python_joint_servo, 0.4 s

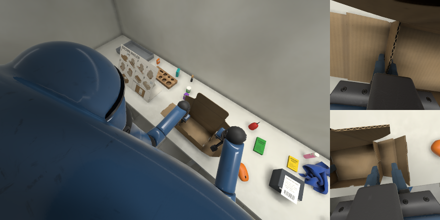R joints -26 2 113 -5 -100 28, 454 -51 174, 27 4 -96, -4 -100 -5, 30. L joints 1 3 86 1 -83 -4, 471 221 18, 10 -1 -99, -5 -100 0, 6. Torso joints 781. Base. Camera 75 42 890, 37 33 -87, 66 -75 0
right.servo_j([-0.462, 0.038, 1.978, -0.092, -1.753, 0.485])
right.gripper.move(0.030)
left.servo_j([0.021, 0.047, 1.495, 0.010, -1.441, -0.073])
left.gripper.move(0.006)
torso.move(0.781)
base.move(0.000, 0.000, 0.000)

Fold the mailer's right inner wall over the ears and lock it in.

right.servo_j([-0.074, -0.088, 2.009, 0.342, -1.590, 0.240])
right.gripper.move(0.036)
left.servo_j([0.020, 0.061, 1.440, 0.009, -1.416, -0.072])
left.gripper.move(0.000)
torso.move(0.780)
